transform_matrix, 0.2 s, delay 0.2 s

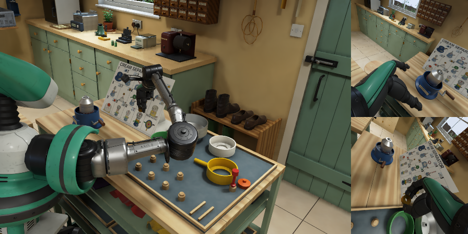R 547 -258 196, 0 0 -100, 88 48 0, 23, tips 15 26 124, 24 65 125, 7 62 125, -10 43 56, -22 42 51. L 577 242 171, 25 -78 -57, -95 -31 1, 96, tips 15 12 123, 23 -106 124, 6 -106 125, -10 -40 66, -21 -39 60. Base. Camera -562 -569 738, 88 13 -45, 17 -98 5
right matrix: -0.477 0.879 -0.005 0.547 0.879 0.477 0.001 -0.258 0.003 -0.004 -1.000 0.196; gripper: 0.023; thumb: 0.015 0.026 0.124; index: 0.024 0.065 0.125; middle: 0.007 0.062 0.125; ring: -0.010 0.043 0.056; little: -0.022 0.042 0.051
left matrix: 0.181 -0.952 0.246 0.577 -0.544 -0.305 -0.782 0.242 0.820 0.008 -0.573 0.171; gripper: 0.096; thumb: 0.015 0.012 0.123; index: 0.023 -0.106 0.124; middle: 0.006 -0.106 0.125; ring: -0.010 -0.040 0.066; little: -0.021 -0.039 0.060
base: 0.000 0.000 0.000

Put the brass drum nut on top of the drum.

right matrix: -0.488 0.873 -0.006 0.560 0.873 0.488 0.000 -0.206 0.003 -0.005 -1.000 0.209; gripper: 0.008; thumb: 0.016 0.039 0.121; index: 0.023 0.059 0.123; middle: 0.006 0.056 0.123; ring: -0.011 0.042 0.056
left matrix: 0.181 -0.952 0.246 0.577 -0.543 -0.305 -0.782 0.242 0.820 0.008 -0.573 0.171; middle: 0.005 -0.106 0.125; little: -0.021 -0.038 0.061
